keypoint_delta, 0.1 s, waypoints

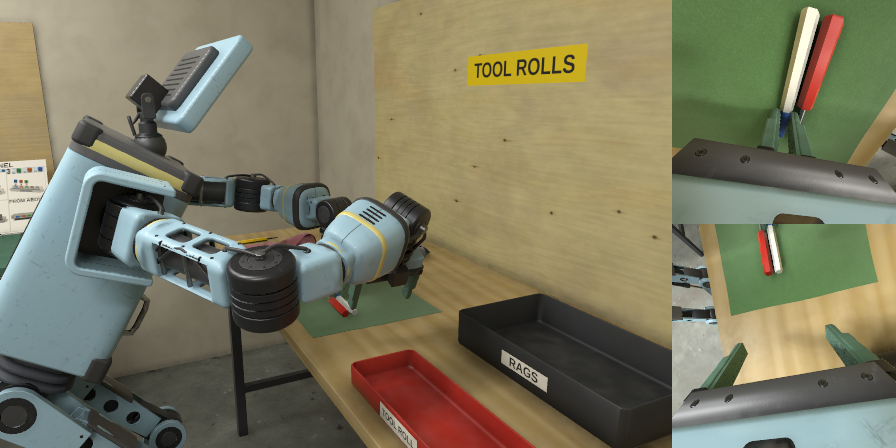R 79 398 1007, -17 88 44, 92 -1 39, 110. L -11 487 1254, -1 100 0, -93 -1 -36, 13. Base. Camera 501, -1 24 97, 100 2 0

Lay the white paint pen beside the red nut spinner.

R500500500501501501501499501 L500500500504500501496500498 B501500500
